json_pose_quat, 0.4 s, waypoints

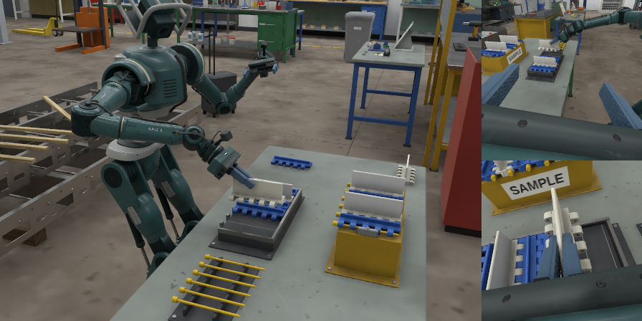R 572 -425 149, 84 1 -54, 0 -100 0, 6. L 374 248 319, 18 -98 -11, -96 -16 -22, 110. Base. Camera 953 -1581 709, -31 87 -37, 94 34 2
{"right": {"position": [0.572, -0.425, 0.149], "rotation": [0.002, -0.876, -0.001, -0.482], "gripper": 0.006}, "left": {"position": [0.374, 0.248, 0.319], "rotation": [0.364, 0.517, -0.538, 0.558], "gripper": 0.110}, "base": [0.000, 0.000, 0.000]}

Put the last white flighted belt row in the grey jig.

{"right": {"position": [0.569, -0.436, 0.123], "rotation": [0.001, -0.876, 0.002, -0.482], "gripper": 0.000}}
